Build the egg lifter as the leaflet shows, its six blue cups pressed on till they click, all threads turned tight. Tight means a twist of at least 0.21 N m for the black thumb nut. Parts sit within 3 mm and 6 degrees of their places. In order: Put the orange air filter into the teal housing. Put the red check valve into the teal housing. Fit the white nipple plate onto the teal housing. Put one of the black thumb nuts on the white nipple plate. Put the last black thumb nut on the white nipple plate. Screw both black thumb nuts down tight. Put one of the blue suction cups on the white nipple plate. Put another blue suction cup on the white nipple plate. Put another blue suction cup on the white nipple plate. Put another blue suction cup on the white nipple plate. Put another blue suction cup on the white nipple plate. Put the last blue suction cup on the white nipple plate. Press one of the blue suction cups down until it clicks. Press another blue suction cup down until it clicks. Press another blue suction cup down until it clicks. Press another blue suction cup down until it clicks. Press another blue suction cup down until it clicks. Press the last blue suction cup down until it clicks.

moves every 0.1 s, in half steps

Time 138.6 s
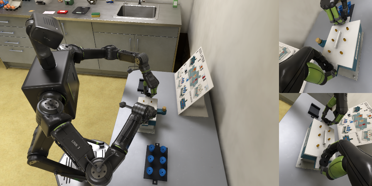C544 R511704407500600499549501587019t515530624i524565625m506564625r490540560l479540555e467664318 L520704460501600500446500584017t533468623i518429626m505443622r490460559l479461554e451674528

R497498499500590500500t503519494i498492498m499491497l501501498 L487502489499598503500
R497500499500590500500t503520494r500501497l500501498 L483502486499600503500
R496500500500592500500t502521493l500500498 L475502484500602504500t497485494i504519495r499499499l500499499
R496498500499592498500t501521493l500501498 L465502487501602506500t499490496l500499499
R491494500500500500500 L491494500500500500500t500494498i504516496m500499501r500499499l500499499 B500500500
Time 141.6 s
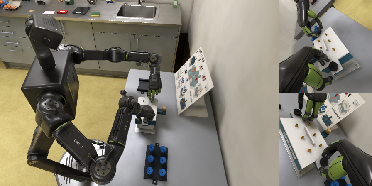C544 R510703407499600501590500544036t515523624i524574625m506574625r490542558l479541552e469667322 L523703457505600499509501600043t514482624i526423626m506425625r490460565l479461559e462670514

Rm500505499r500498507l501498506 Li498498499m501499500
Rt500498501i499500500l500499504 Li498501500l500500501
R497492499m500498501r500500503 L495490503t500499500i499503500
R497484499r500500502l500500502 L489482509501502502500t501499501i499503500
R498478501r500500502 L484478509501504502500i500502500
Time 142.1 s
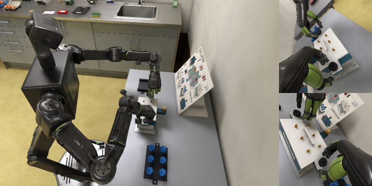C544 R511701407499600501590501544041t515519625i524575625m506575626r490541564l478539558e469667322 L522701458504600499510500599043t515482624i524424625m506424625r490460566l478461560e462669515

R499478503r500500502 L480480505
R499486503l501500501 L477486504
R499494503r500500501 L472496504
L479500503
Rl500500501
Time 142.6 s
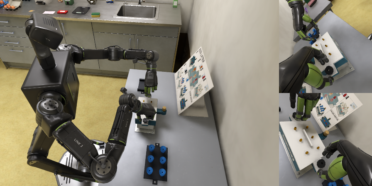C544 R511699407499600501590501544041t515519625i524575625m506575626r490541566l479539559e470666323 L517699459504600499511500599042t515482625i524425625m506424625r490460566l478461560e459670519

hold
hold
R500506500499500498500t500503499m500498499 L503506496502500503500t500498500i500501500m500501500
R499514498498500497500t500510499i500496500m500495499r500500499l500500499 L504512495502500508500t500491498i500504499m500504499r500500499l500500499
R497516499t500504499i500499500m500498499r500499500l501500500 L503514496t500496500i500502500m500502500r499500500
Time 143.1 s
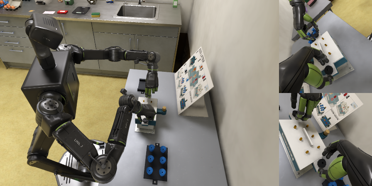C544 R511701407500600500590500544033t515524624i524573625m506572625r490541566l478539559e470666323 L518702458500600500511500599035t515477624i524427625m506427625r490460565l478461559e461670517

R497514499t500510498i500495499m500495499r500500498l501500498 L502514499t500489498i499506499m500505499r500500498l501500498
R497510499t500496500i500500501m500501500r500500501l500500501 L498512501t500499500i500501500m500501500r500500501l501500500
R498506501i500501501m500502501r500500501l500500501 L497506502t500504501i500499501m500499501
Rt500493501r500500501 Lt500507501m500498501l500500501
hold
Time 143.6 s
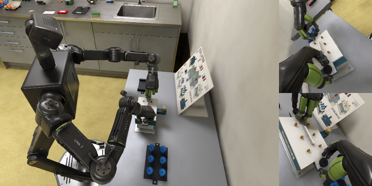C544 R511704407500600500590500544036t515521624i524573626m506573625r490540566l479539560e469668322 L518704458500600500511500599035t515479624i523429625m506427625r490460566l479461559e461671516

Lt500502500i500497500
hold
Rt500501500i500498499m500499500 Li501497500
R498498501500496500500t500505499i500496499m500497499r500500499l500500499 Li501497500
R498498501500488500500t501511498i500493498m500494498r500500497l500500497
R497498499500478500500t501516497i499492499m500492498l501500497
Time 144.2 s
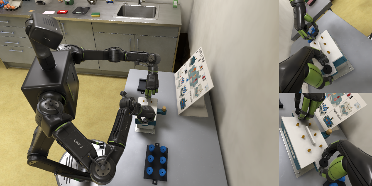C544 R511704407500600500587500550025t516528623i523567624m506568624r490540564l478539558e469667322 L518704458500600500511500599038t515480624i524426625m506427625r490460566l479461559e461671516

R497498499500466500500t499497501i500503501m500502501r500500501l501500501
R499496498500446500500t499492502l500500502 Li500499501
R499496498500430500500t498491502e490482483 Li500500501
R500498500502420499500t499496500
R500498500502414499500t500500499
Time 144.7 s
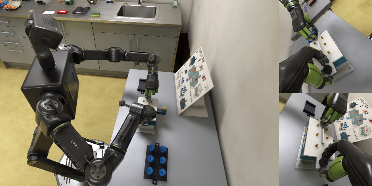C544 R511704407500600500542500591035t515521624i524572626m506572625r490540566l478539559e467664318 L518703458500600500511500599038t515480624i524427626m506427625r490460566l479461559e461671516

R498498501500412500500t500501500
R498496501500410500500t500503500i500497500m500498500 Li499500500
R497496502500418500500t500504500i500494500m500495500e536498544
R497498502500432500500t500505500m500495500
R498498501500450500500t500504500i500494500m500495500
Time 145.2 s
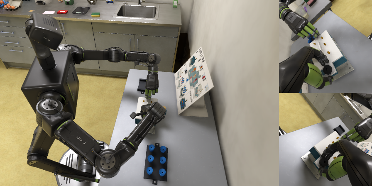C544 R511704407500600500471500596026t515526624i524567626m506567625r490540566l478539559e474664327 L518703458500600500511500599038t515480624i523427626m506427625r490460566l479461559e461671516

R497498499500470500500t500504500i500499500m500495500 L498502501
Rt500504500m500495500
R497498499500504500500t500504500m500500499
R497498499500518500500t500501500i500496499m500498499
R497500499499530498500t501509497i499492498m500494497r500500499l501500499 Li500501499
